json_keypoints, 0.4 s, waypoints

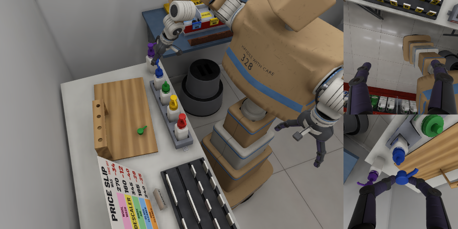R 324 -390 1075, 18 -33 -93, 88 47 0, 21, tips 0 -17 145, 0 21 145. L 245 289 1206, 0 0 -100, 0 -100 0, 126, tips 0 75 146, 0 -74 147. Base. Camera 757 354 1876, -32 -46 -83, -82 57 0
{"right": {"points": [303.3, -349.7, 1185.9, 306.1, -399.5, 1074.9, 342.6, -380.2, 1074.8], "thumb": [0.0, -16.7, 144.9], "index": [0.0, 21.3, 145.5]}, "left": {"points": [245.1, 289.2, 1326.3, 245.3, 216.2, 1206.3, 245.3, 362.3, 1206.3], "thumb": [0.0, 74.6, 146.0], "index": [0.0, -74.0, 146.6]}, "base": [0.0, 0.0, 0.000]}

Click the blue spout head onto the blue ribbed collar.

{"right": {"points": [308.0, -348.7, 1184.7, 316.7, -395.2, 1073.6, 340.5, -382.6, 1073.4], "thumb": [0.0, 18.8, 122.4], "index": [0.0, -29.3, 110.2]}, "left": {"points": [250.6, 289.7, 1324.9, 250.4, 216.5, 1205.0, 250.3, 362.6, 1204.9]}, "base": [-13.2, 2.4, 0.001]}
